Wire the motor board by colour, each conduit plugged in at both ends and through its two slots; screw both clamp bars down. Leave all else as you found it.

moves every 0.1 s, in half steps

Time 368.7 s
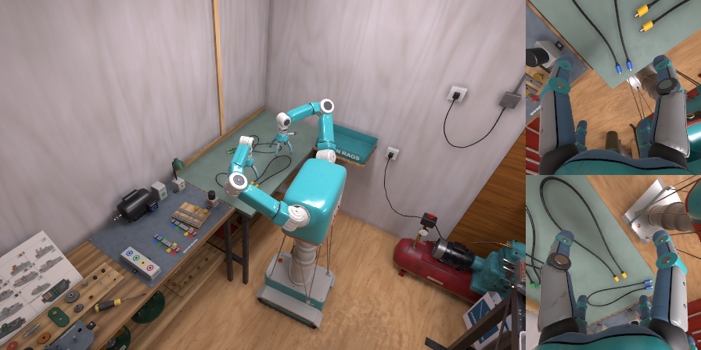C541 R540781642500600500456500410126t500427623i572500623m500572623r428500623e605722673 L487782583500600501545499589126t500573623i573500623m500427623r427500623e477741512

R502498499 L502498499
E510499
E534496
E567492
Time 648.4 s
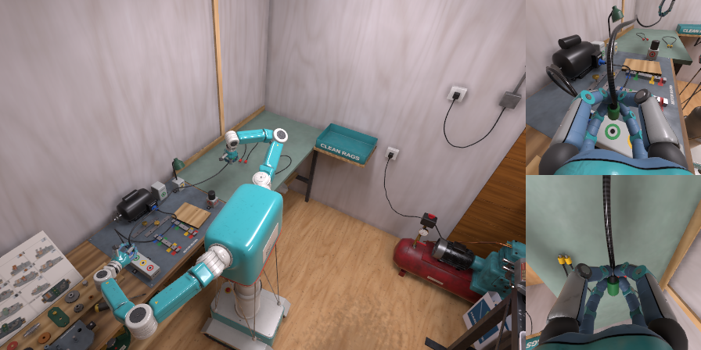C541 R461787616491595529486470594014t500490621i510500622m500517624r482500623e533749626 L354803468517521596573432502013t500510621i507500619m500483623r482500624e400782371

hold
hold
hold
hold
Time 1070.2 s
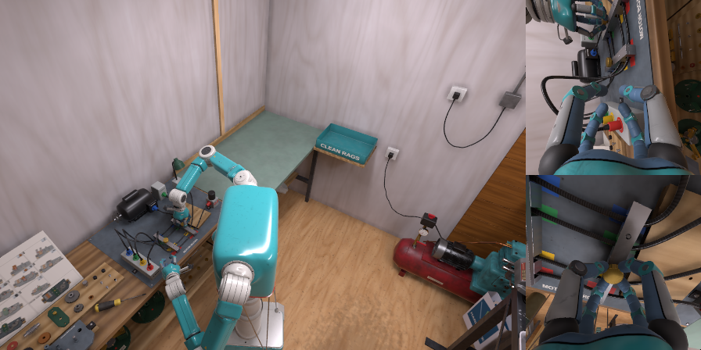C541 R401830526500600500583500555022t500482623i518500622m500517622r483500622e436755586 L398820459462534586580559512027t500520623i520500623m500480623r480500623e458819354

R502496499500568500500
R502496499500598500500
R502496499500608500500
R500496500499608498500e501504502
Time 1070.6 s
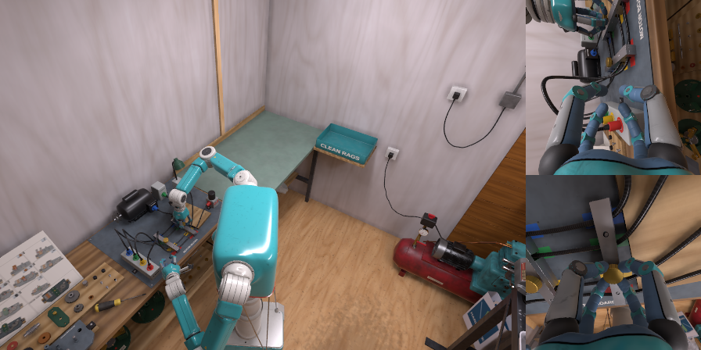C541 R401830526500600500600500494021t500482622i518500622m500517622r483500622e436757586 L398820459462534586580559512027t500520623i520500623m500480623r480500623e458819354

R500496500499608498500
R502496499500610500500
R502496499500610500500
R502496499500608500500
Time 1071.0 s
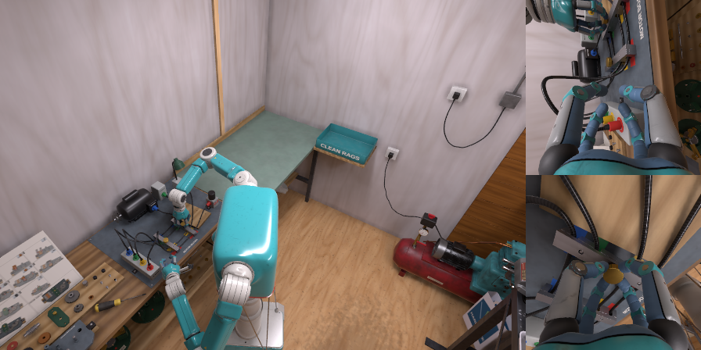C541 R401830526500600500564500423021t500482622i518500622m500517622r483500622e437759586 L398820459462534586580559512027t500520623i520500623m500480623r480500623e458820355

R502496499500608500500
R503496501500610500500
R503496501499610498500
R502496499499608498500
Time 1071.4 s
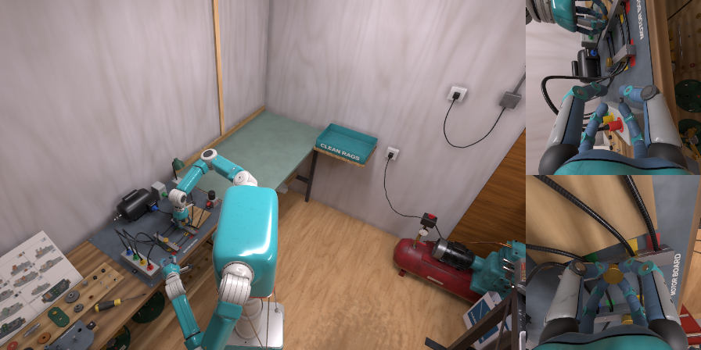C541 R401830526500600500486500401021t500482622i518500622m500517622r483500622e437762587 L397820459462534586580559512027t500520623i520500623m500480623r480500623e458820355

R503496501500608500500e504508502
R503496501500610500500
R503496501499610498500
R503496501499608498500
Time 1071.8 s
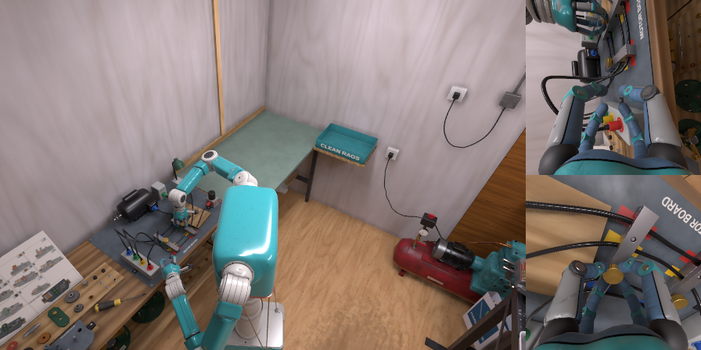C541 R401830526500600500418500443021t500482622i518500622m500517622r483500622e438765587 L398820459462534586580559512027t500520623i520500623m500480623r480500623e458819355

R502496499500608500500
R502496499500608500500e503508501
R502496499500610500500
R502496499500610500500
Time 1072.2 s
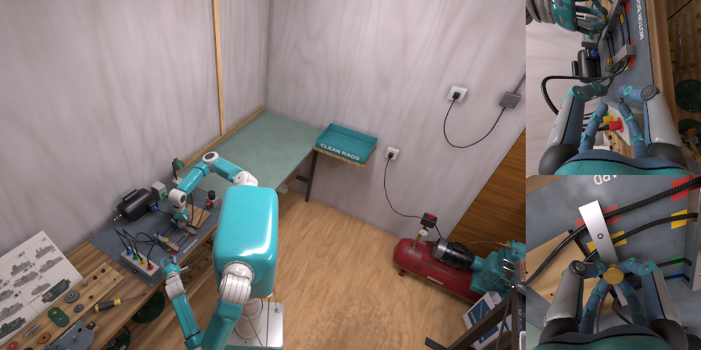C541 R401830526500600500401500511021t500482622i518500622m500517622r483500622e439767587 L398820459462534586580559512027t500520623i520500623m500480623r480500623e458819355

R502496499500610500500i479499488r522499487
R502496499498608501500
R502496499498608501500
R502496499500584500500e503506501
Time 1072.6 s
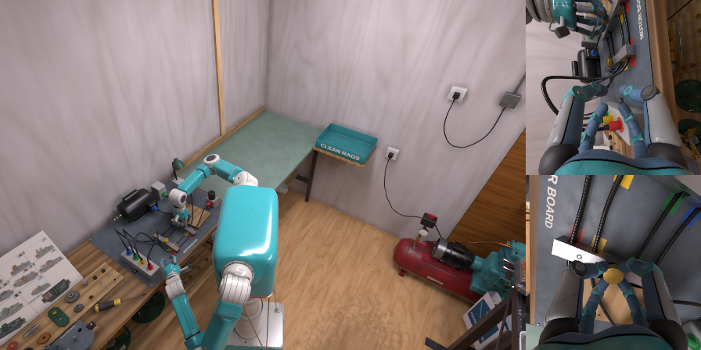C541 R401830526500600500449500586021t500482622i518500622m500517622r483500622e440771587 L398820459462534586580559512027t500520623i520500623m500480623r480500623e458819355

R502496499500540500500
Ri479499488r522499487
Ri479499488r522499487
R502496499500500500500i479499488r522499487
Rt500508496i489499495m500489495r512499494
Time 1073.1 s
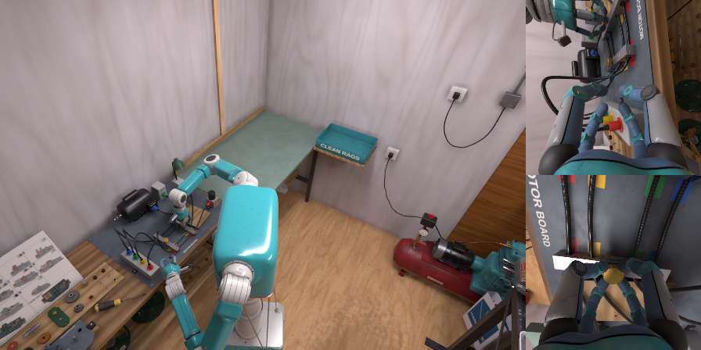C541 R401830526500600500466500594021t500482622i518500622m500517622r483500622e440771587 L398820459462534586580559512027t500520623i520500623m500480623r480500623e458819355

Rt500501500i499500500m500499500r501500500
R502494499500492500500t500498500i501500500m500501500r499500500
R503488501500478500500t500497500i502500500m500502500r497500500
R501488502500454500500t500496499i503500499m500503499r497500499
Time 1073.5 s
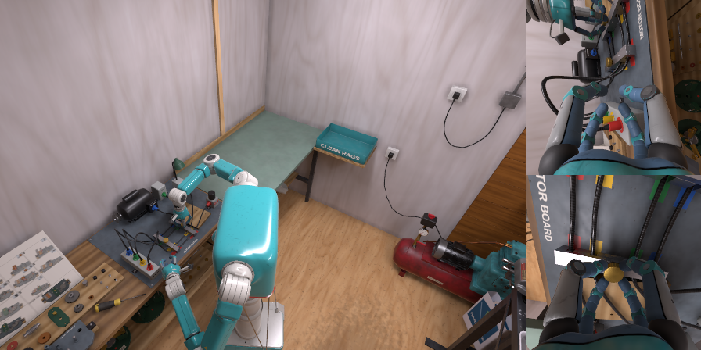C541 R401829526500600500459500591026t500480623i520500623m500519623r481500623e440770587 L398820459462534586580559512027t500520623i520500623m500480623r480500623e458819355

R500492500500424500500t500496500i505500500m500505500r494500500
R500496500501404502500t500496500m500505500
R501498502501398502500t500497501m500504501
R501498502500398500500m500503501
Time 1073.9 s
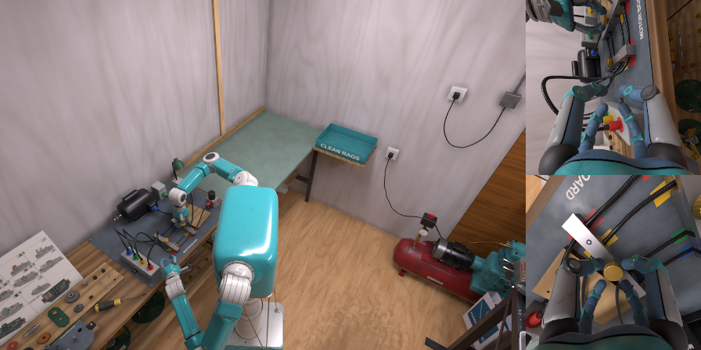C541 R401829526500600500411500546035t500475623i524500623m500524622r476500623e439768587 L398820459462534586580559513027t500520623i520500623m500480623r480500623e458819355

R500498500500398500500
R500498500500396500500r499500500
R502498499500396500500e496484501
R502498499500398500500
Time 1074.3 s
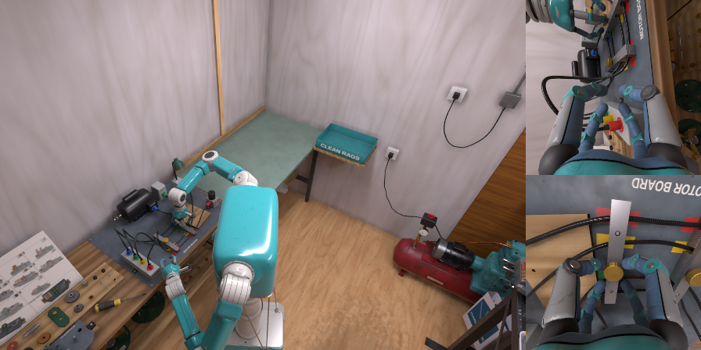C541 R401829526500600500405500470037t500474623i525500623m500525623r475500623e439765587 L398820459462534586580559512027t500520623i520500623m500480623r480500623e458819355

R500496500501398502500
R500496500501398502500
R502498499500396500500
R502498499500396500500
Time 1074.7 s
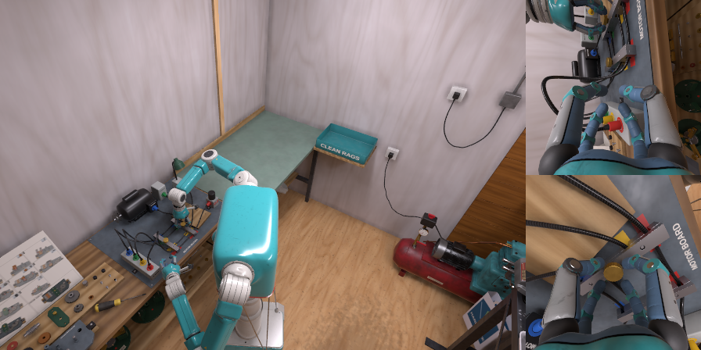C541 R401829526500600500462500407037t500474623i525500623m500525623r475500623e438763587 L398820459462533586580559513027t500520623i520500623m500480623r480500623e458819355

R500496500500398500500
R502498499500398500500e496484501
R502498499500398500500
R502496499501398502500
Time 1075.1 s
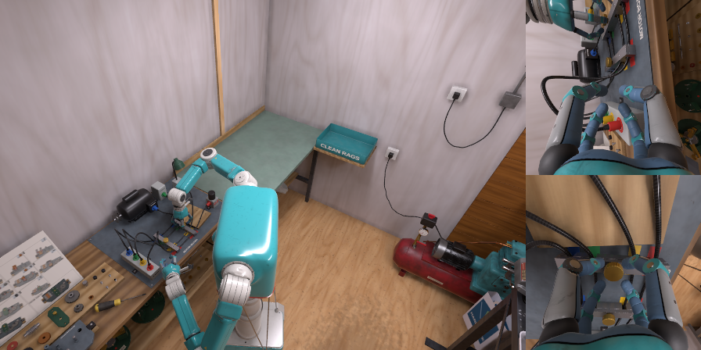C541 R401829526500600500538500407037t500474623i525500623m500525623r475500623e437760586 L398820459462534586580559513027t500520623i520500623m500480623r480500623e458820355

R502496499499398503500
R503498501500396500500
R503498501500396500500
R502498499500398500500
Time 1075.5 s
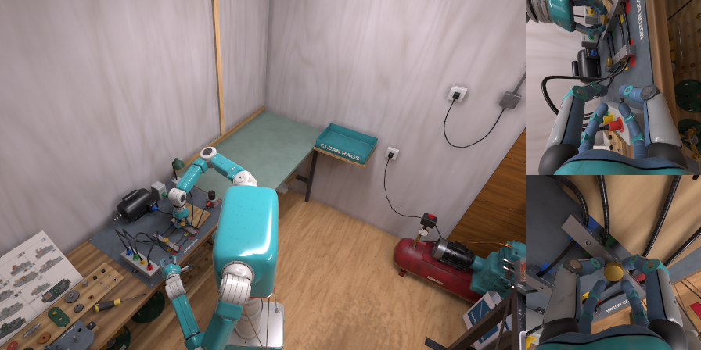C541 R401829526500600500592500461037t500474623i525500623m500525623r475500623e436758586 L398820459462533586580559513027t500520623i520500623m500480623r480500623e458820355

R503498501501398502500e496484498
R503498501501396502500
R501496502500398500500
R500500500500412500500t500505500i493500500m500495500r504500500
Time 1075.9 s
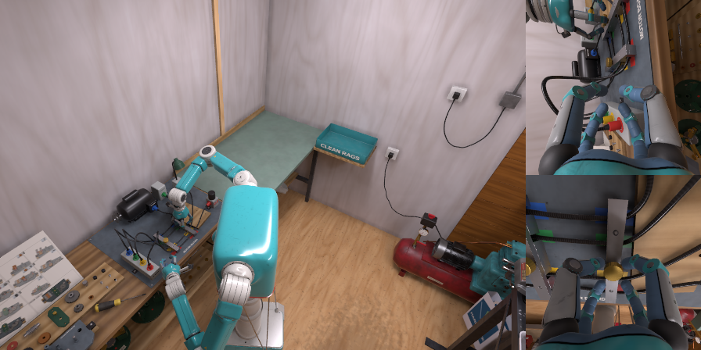C541 R401829526500600500594500535037t500474623i525500623m500525623r475500623e436755586 L398820459462533586580559513027t500520623i520500623m500480623r480500623e458819355

R500506500500438500500i491500500
R503508501500466500500t500505500i496500500m500495500r504500500
R503502501500486500500t500505500i496500500m500495500r504500500
Rt500505500i501500500m500495500r504500500
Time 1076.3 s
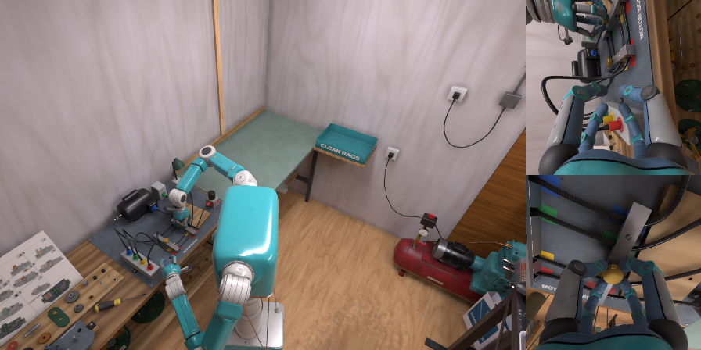C541 R401830526500600500583500556026t500480624i520500623m500520623r479500623e436756586 L398820459462534586580559512027t500520623i520500623m500480623r480500623e458819355

Rt500501500r504500500
R502498499t500502499i498500499m500498499r501500500
Rt500509495i488500495m500489494r510500495
Rt500515493i481500491m500481490r517500491
R502500499t500514493
hold
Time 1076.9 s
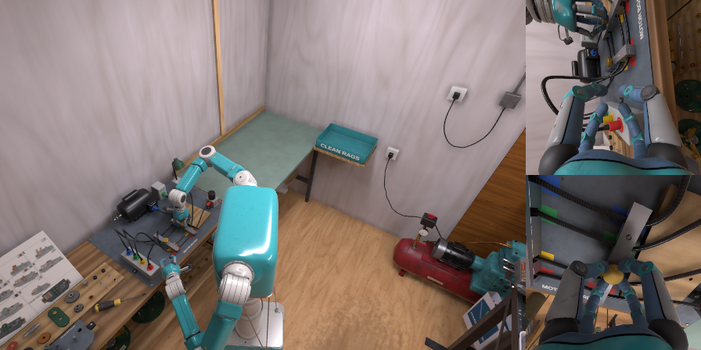C541 R401830526500600500583500556022t500482623i518500622m500518623r482500622e436756586 L398820459462534586580559512027t500520623i520500623m500480623r480500623e458819355

hold
R502498499500546500500t500519489i475500485m500474484r523500486
R502498499500592500500t500522486i470500480m500470479r528500481
R502498499500608500500t500524485i469500478m500468477r529500480
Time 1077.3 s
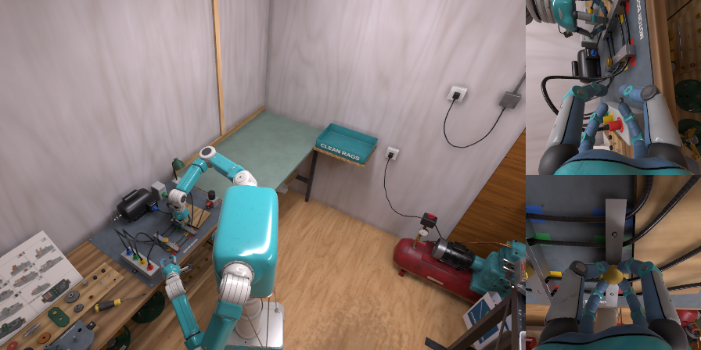C541 R401830526500600501599500515021t500483623i517500622m500517622r483500622e436757586 L398820459462534586580559512027t500520623i520500623m500480623r480500623e458819355

R501498497500608500500t500521487i472500482m500471481r526500483
R499498498498608501500t500517491i477500487m500476486r521500488
R499498498498608501500t500520489i473500484m500473483r524500485
R499498498499610498500t500522487i470500480m500469479r528500482e500504500
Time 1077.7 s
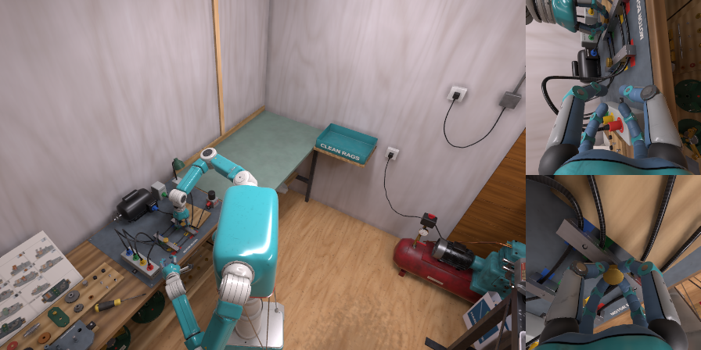C541 R401830526500600500578500438021t500483623i517500622m500517622r483500622e437760586 L398820459462534586580559512027t500520623i520500623m500480623r480500623e458819355

R499498498499610498500t500525485i467500477m500467476r531500479
R499498498500608500500t500524484i468500477r530500479
R500498500500608500500
R500498500500608500500t500524485i468500478m500468477r529500480
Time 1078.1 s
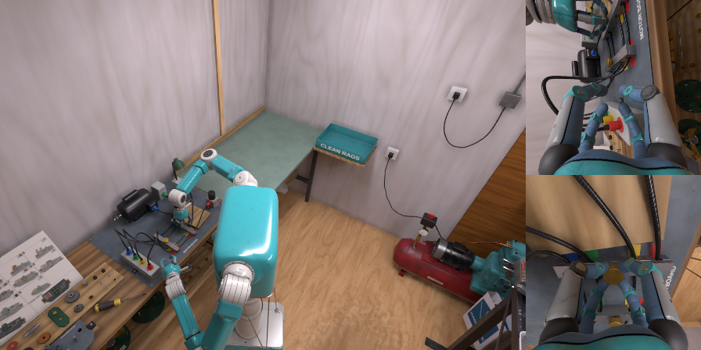C541 R401830526500600500518500402020t500483622i517500622m500517622r483500621e437761586 L398820459462534586580559512027t500520623i520500623m500480623r480500623e458820355

R500498500500610500500t500521487i471500481m500471480r526500483
R500498500498610501500t500518490i475500485m500474484r523500487
R500498500500608500500t500521488i472500482m500471481r526500484
R500498500500610500500t500518490i476500486m500475485r522500488
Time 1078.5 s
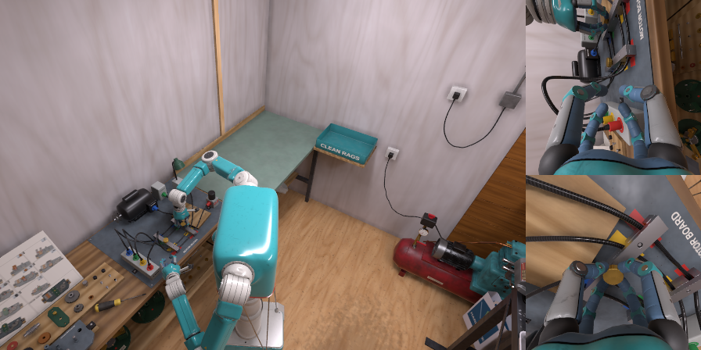C541 R401830526500600500439500420021t500483622i517500622m500517622r483500622e438765587 L398820459462533586580559512027t500520623i520500623m500480623r480500623e458820355

R500498500500610500500
R500498500500608500500t500520488i473500483m500473482r525500485
R501498502500608500500t500519489i475500485m500474484r523500486e503506501
R501498502500608500500t500520489i474500484m500473483r525500485
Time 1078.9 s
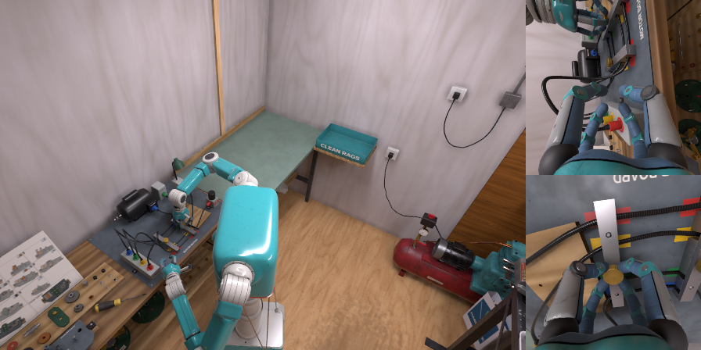C541 R401830526500600500400500501021t500483623i517500622m500517622r483500622e439767587 L398820459462533586580559513027t500520623i520500623m500480623r480500623e458820355

R501498502500610500500t500517491i477500487m500476486r521500488
R501498502498610501500
R501498502498608501500
R502498499499608498500t500519490i475500485m500475485r522500487
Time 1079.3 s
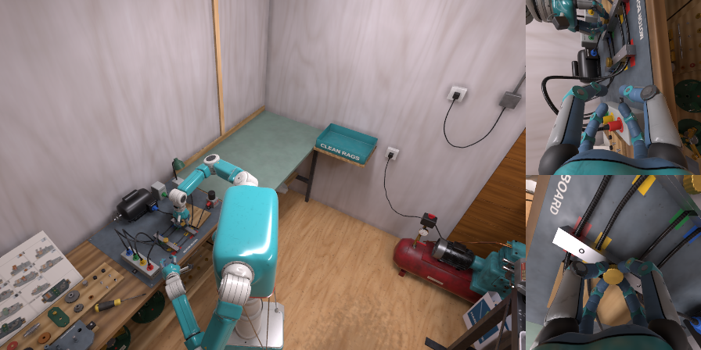C541 R401830526500600500433500574021t500482623i517500622m500517622r483500622e440771587 L398820459462533586580559513027t500520623i520500623m500480623r480500623e458819355

R502498499499602498500t500521488i473500482m500472482r525500484
R502498499500564500500t500517491i477500487m500477487r521500489
Rr520500489
hold
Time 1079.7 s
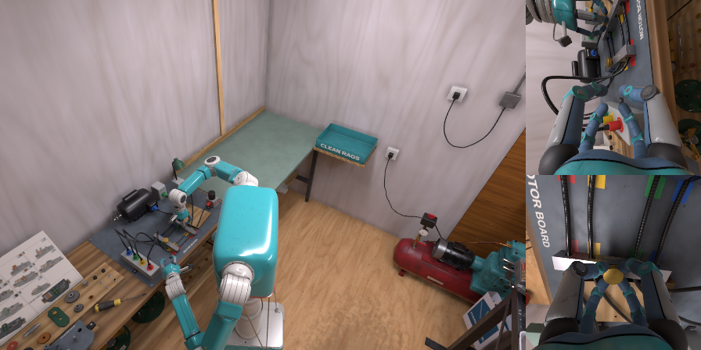C541 R401830526500600500466500594021t500483623i517500622m500517622r483500622e441773586 L398820459462534586580559512027t500520623i520500623m500480623r480500623e458819355

R502498499500500500500
hold
Rt500513493i483500491m500482490r515500492
Rt500504499i494500498m500494498r506500498
R502498499500498500500t500499500i501500500m500501500r499500500
R503494501500486500500t500498500i502500500m500502500r498500500
R503490501500468500500t500497500i503500500m500503500r497500500
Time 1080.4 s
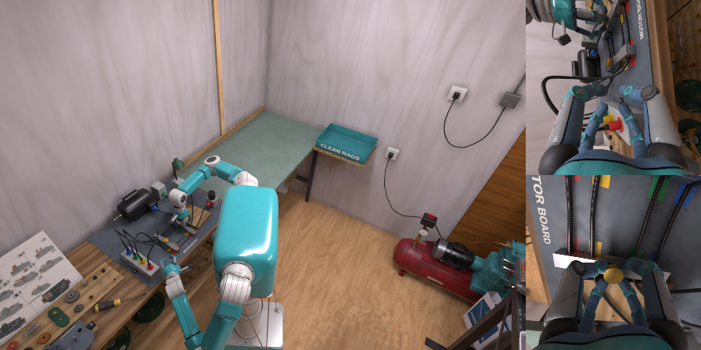C541 R401830526500600500458500591026t500480623i520500623m500520623r481500622e441773586 L398820459462534586580559512027t500520623i520500623m500480623r480500623e458819355

R500490500500438500500t500496500i503500500m500503500r496500500
R500492500501410502500t500495500i505500500m500505500r495500501e494478502
R500496500501400502500
R500498500500398500500t500497500r497500501
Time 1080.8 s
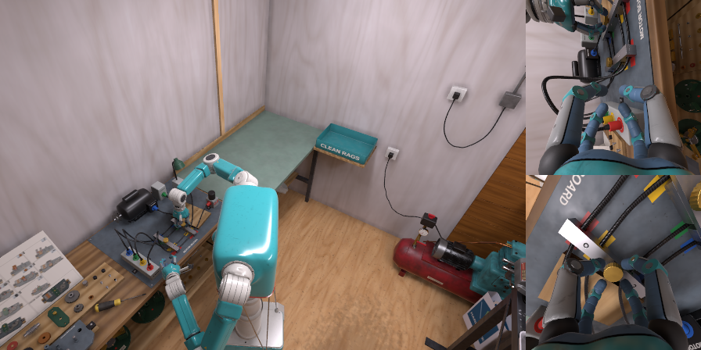C541 R401829526500600500411500546035t500476623i524500623m500524623r476500623e440769587 L398820459462533586580559513027t500520623i520500623m500480623r480500623e458819355

R501498502500398500500m500502500r498500500
R501496502500398500500
R500498500500396500500r499500500
R500498500500396500500
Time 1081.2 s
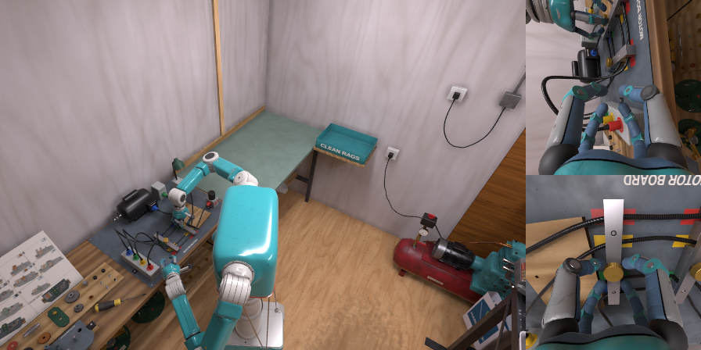C541 R401829526500600500405500470037t500474623i525500623m500525623r475500623e439767587 L398820459462533586580559513027t500520623i520500623m500480623r480500623e458819354

R502498499500398500500
R502496499501398502500e494484499
R500496500501398502500
R500498500500398500500
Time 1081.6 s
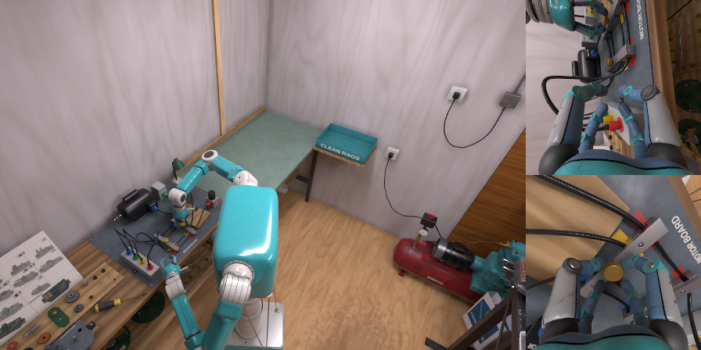C541 R401829526500600500453500412037t500474623i525500623m500525623r475500623e438764587 L398820459462533586580559513027t500520623i520500623m500480623r480500623e458819354

R502498499500398500500
R502498499500396500500
R502498499500398500500
R502498499500398500500
